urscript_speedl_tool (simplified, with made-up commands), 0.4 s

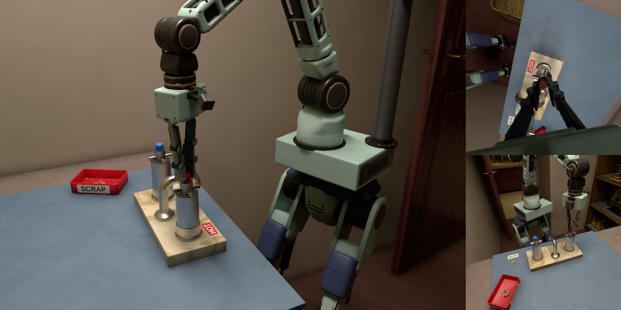R -105 370 807, 0 100 0, -52 0 -85, 20. Base. Camera 581, 0 39 92, 100 0 0

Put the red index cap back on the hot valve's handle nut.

speedl(in_tool([0.000, 0.000, 0.014, 0.00, 0.00, 0.00]), a=5)
rq_move(255)
set_base([0.000, 0.000, 0.000])
